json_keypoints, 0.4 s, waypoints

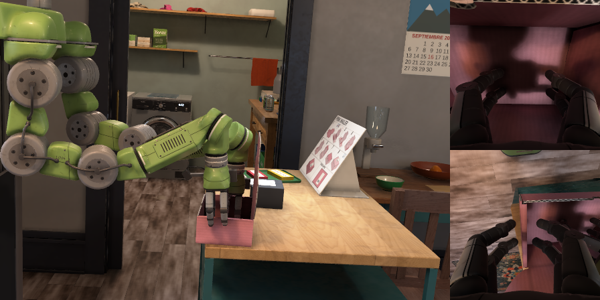R 528 -104 925, 10 9 -99, 8 99 10, 33, tips 19 -22 146, 18 27 146, -18 20 146, -18 -21 146. L 574 45 868, 0 0 -100, 10 100 0, 68, tips 18 41 147, 18 -43 147, -18 -42 147, -18 47 147. Base. Camera 458 -1464 1364, 5 98 -18, 100 -4 6
{"right": {"points": [516.2, -114.2, 1043.5, 525.7, -130.1, 921.9, 529.9, -77.1, 927.1], "thumb": [18.6, -22.3, 146.2], "index": [18.4, 27.1, 146.4], "middle": [-18.4, 20.4, 146.3], "ring": [-18.4, -20.8, 145.9]}, "left": {"points": [573.8, 44.7, 987.8, 578.3, 88.5, 867.8, 569.9, 0.7, 867.8], "thumb": [18.4, 40.8, 146.6], "index": [18.4, -43.4, 146.8], "middle": [-18.4, -42.2, 146.9], "ring": [-18.4, 47.1, 147.1]}, "base": [0.0, 0.0, 0.000]}

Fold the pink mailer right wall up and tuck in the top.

{"right": {"points": [519.3, -111.7, 1017.9, 528.7, -125.9, 896.5, 532.8, -76.7, 901.2], "thumb": [18.6, -22.3, 146.6], "index": [18.4, 23.2, 146.8], "middle": [-18.4, 22.9, 146.7], "ring": [-18.4, -22.3, 146.8]}, "left": {"points": [572.9, 45.7, 963.0, 572.9, 94.6, 843.3, 564.7, -1.6, 842.9], "thumb": [18.4, 41.4, 146.6], "index": [18.4, -51.0, 147.8], "middle": [-18.4, -42.5, 147.3], "ring": [-18.4, 43.4, 148.6]}}
